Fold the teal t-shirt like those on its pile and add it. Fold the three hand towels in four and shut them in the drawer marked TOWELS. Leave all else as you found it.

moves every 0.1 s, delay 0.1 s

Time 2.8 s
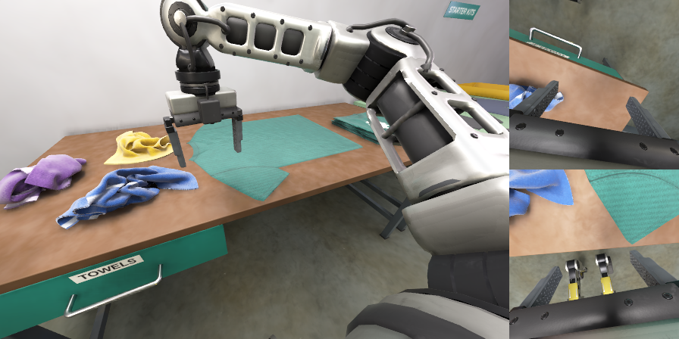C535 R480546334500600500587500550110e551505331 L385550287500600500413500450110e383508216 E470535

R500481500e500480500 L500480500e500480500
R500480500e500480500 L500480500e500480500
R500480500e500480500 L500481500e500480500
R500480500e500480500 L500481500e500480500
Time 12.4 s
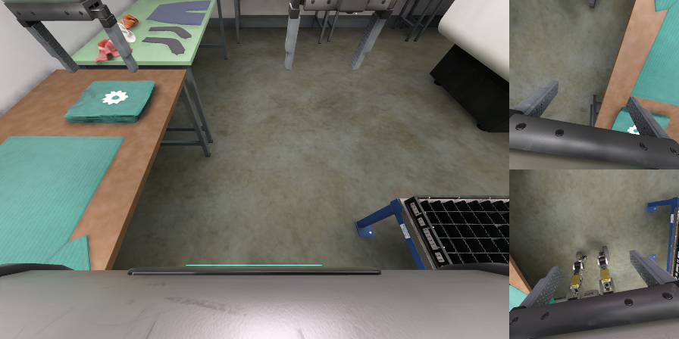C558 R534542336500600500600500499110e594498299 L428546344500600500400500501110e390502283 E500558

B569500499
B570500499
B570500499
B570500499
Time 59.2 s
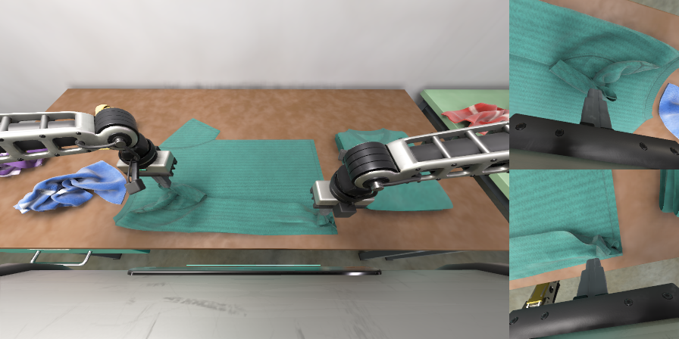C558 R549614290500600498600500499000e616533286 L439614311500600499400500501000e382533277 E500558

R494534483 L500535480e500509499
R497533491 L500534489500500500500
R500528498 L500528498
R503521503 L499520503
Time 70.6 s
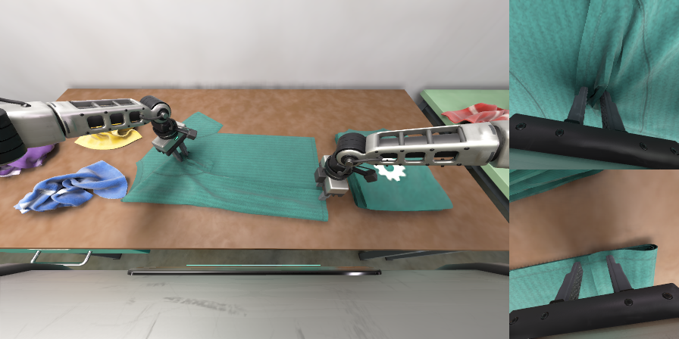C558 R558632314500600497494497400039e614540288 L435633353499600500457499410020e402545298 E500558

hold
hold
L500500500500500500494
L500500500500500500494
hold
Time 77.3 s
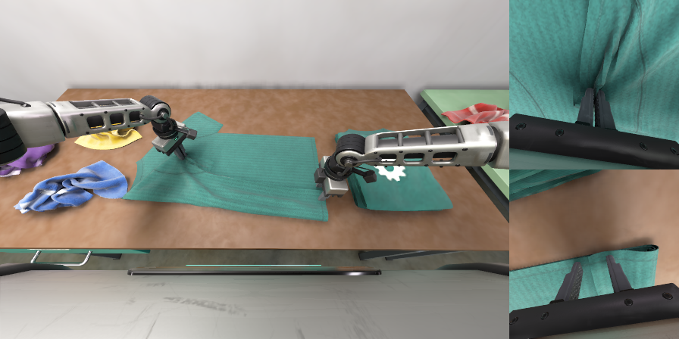C558 R558633314500600497494497400039e613540288 L435633352499600500457499410005e402545298 E500558

R500501498
R500501498500500500496
R500501498
R500501497500500500495
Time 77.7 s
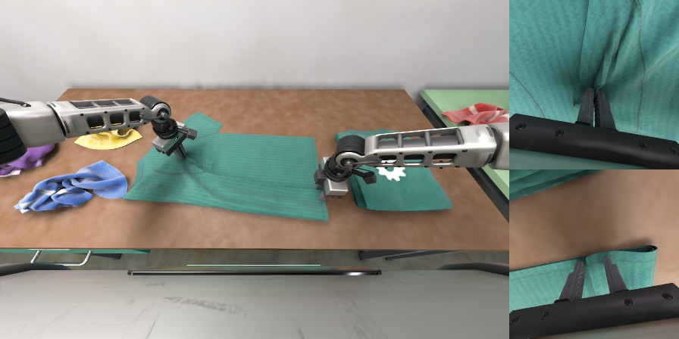C558 R558633313500600497494497400031e613541287 L435633352499600500457499410005e402545298 E500558

R500501497
R500501497500500500496
hold
R499501497500500500495
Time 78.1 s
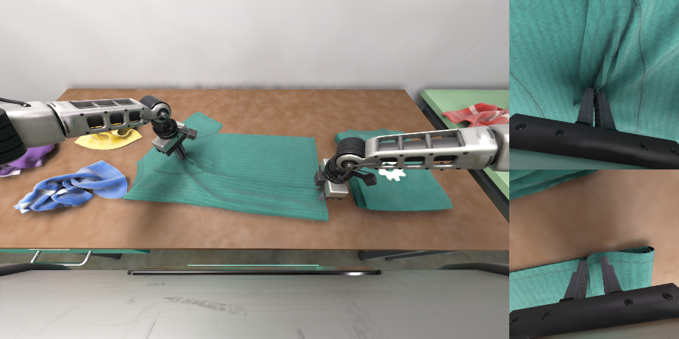C558 R558633312500600497494497400022e614541287 L435633352499600500457499410005e402545298 E500558

R499501497
R500501497500500500496
R500501498
R500501497500500500493
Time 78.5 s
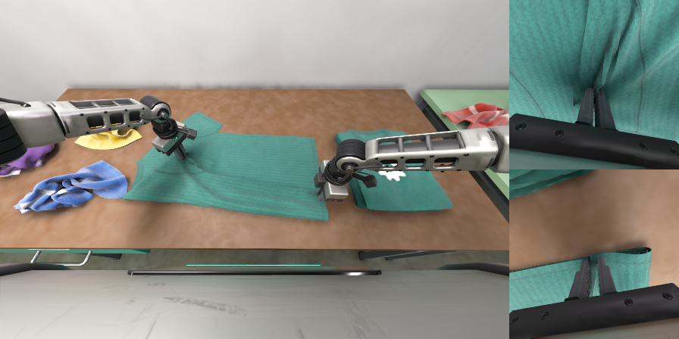C558 R558634311500600497494497400013e614541287 L435633352499600500457499410005e402545298 E500558

R500501496500500500493
R500501496
R500501497499500500495
hold
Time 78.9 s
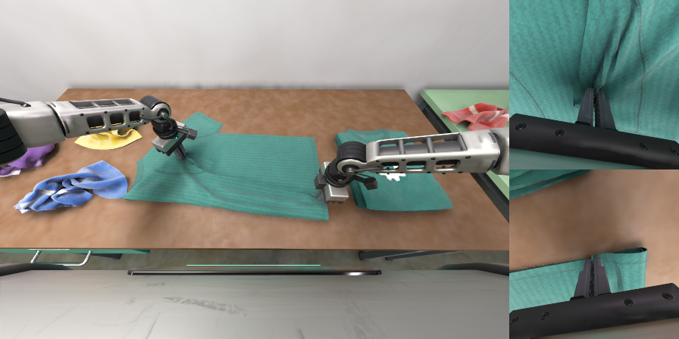C558 R558634310500600497494497400002e614541286 L435633353499600500457499410005e402545298 E500558

R500501500500500500500
hold
hold
R500496499 L500488497499500500500
R500490497499500500500 L500475493497500499500
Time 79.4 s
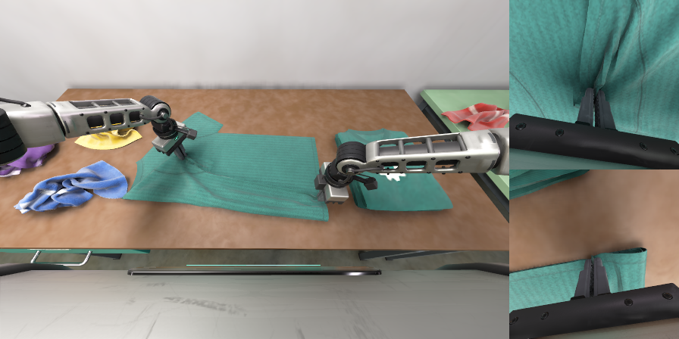C558 R558634309500600497494497400002e614541286 L435633353499600500457499410005e402545298 E500558

R500484495498500500500 L500463486495500499500
R500482493 L500457480494500500500e485476492
R500482492500500500500 L500454474494500500500
R499483490502499500500 L500455469495500500500
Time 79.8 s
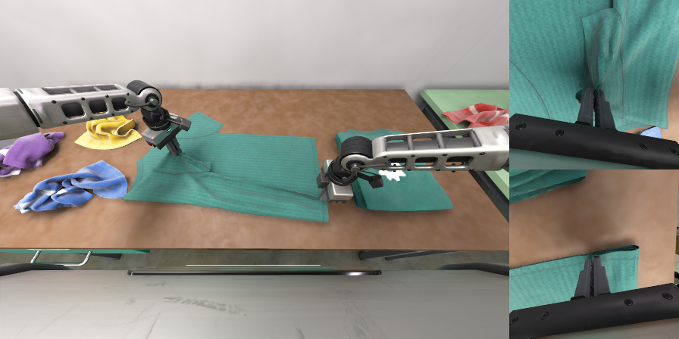C558 R558628307500600495494495400002e616539285 L435619347500600494456494410005e397537295 E500558

R500484489503499500500 L499459462496500500500
R500486487503499500500 L499464458497500500500
R500489485 L500475454496500500500
R500491484501499500500 L500485452496500500500
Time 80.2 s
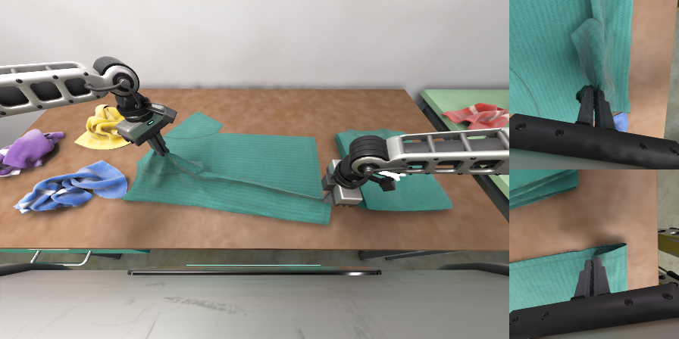C558 R558621303500600499495499400002e620536281 L434601332500599489456490411005e387529286 E500558

R500492482 L500493449495500500500
R500493480500499500500 L500496447495500500500
R500496479 L500499446495500500500e486498472
R500499479500499500500 L500502447495500500500e488500472
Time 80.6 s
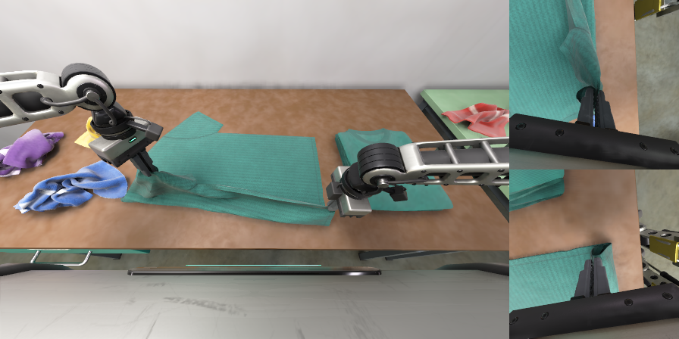C558 R558618295500600500496500400002e622535277 L434597311500599483456485411005e380528274 E500558

R500502480500498500500 L500510449494500500500e490503475
R500505480 L500519450494500500500e493506478
R500508481 L500527452494500500500e495507482
R500510482500499500500 L500532454494500500500e497509486
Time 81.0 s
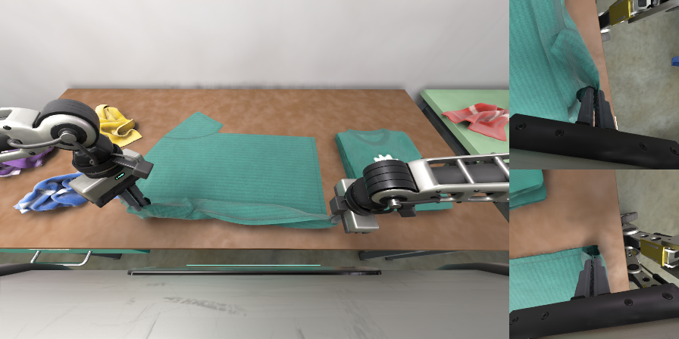C558 R558618286500600500498500400002e624537274 L434601289500597476456478413005e376529263 E500558

R500511483 L500534458494500500500e498509491
R500512484 L500534462494500500500e499508496
R500513486 L500532467495500500500
R500512488 L500530473496500500500
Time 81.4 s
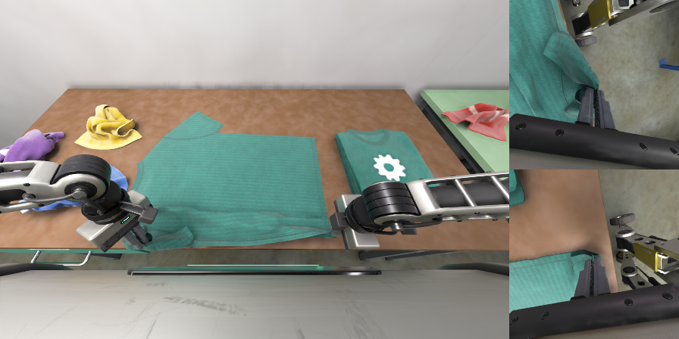C558 R558623279500600500499500400002e624540272 L434615270500595468456471415005e375533259 E500558

R500510491 L500525480497500500500
R500508494 L500519486
R500505497 L500510493
L500503497
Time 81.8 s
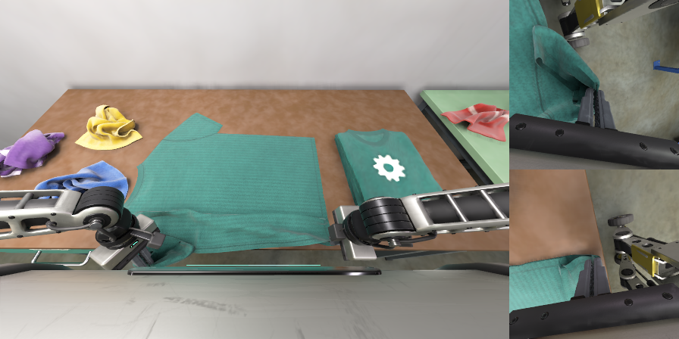C558 R557628275500600500499500400002e623543272 L434626261500593463456467416005e376538261 E500558

L500500500
hold
L500500500499500500500
hold
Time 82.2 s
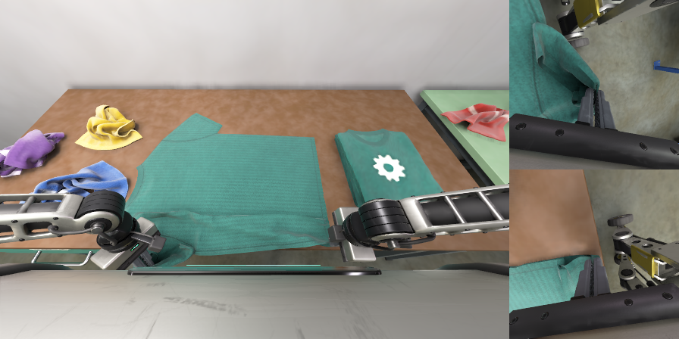C558 R557628274500600500499500400002e623543272 L434627260500593463456467416005e376538261 E500558

hold
hold
hold
B496500500
B483500500
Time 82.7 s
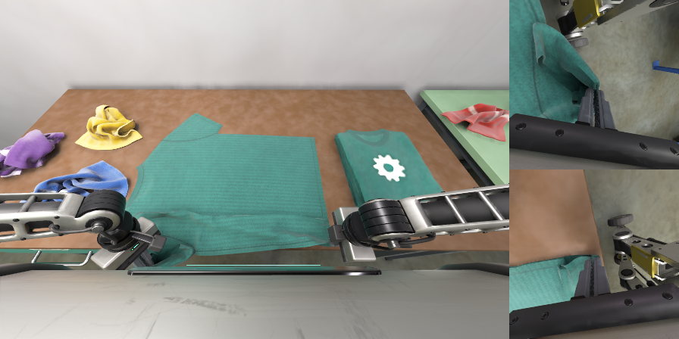C558 R557628275500600500499500400002e623543272 L434627260500593463456466417005e376538261 E500558

R499499500 B467500500
R499499498 B455500500
B453500500
L500500500 B460500500
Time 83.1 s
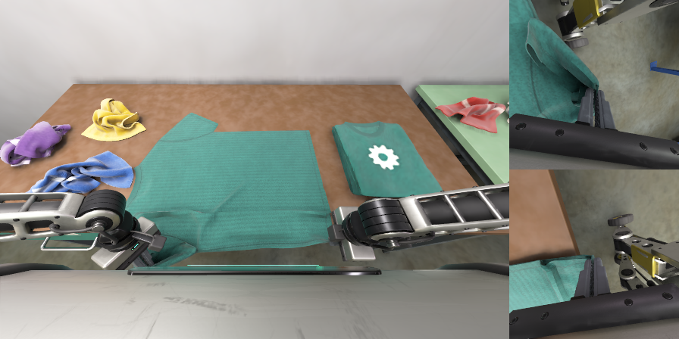C558 R557628275500600500499500400002e623543275 L434627260500593463456466417005e376538264 E500558

B474500499
hold
hold
hold
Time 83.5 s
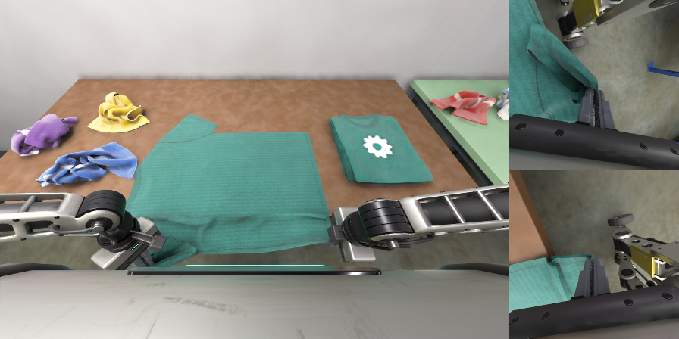C558 R557628275500600500499500400002e623543272 L434627261500593463456467416005e376538261 E500558

hold
hold
hold
hold
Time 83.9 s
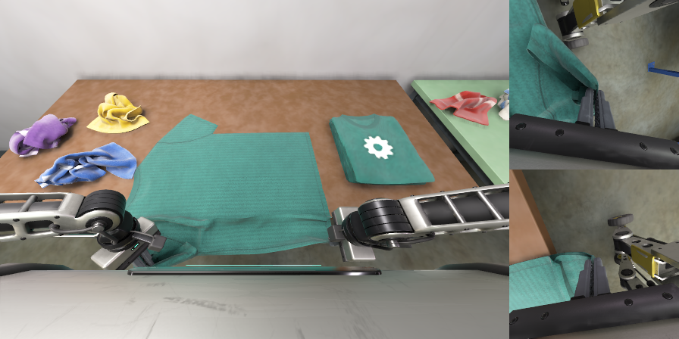C558 R557628275500600500499500400002e623543272 L434627260500593463456466417005e376538261 E500558

hold
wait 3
R500497503499500500500 L500490505
R500494506 L499479512501500500500
R500491511498500500500 L498470521502500500500
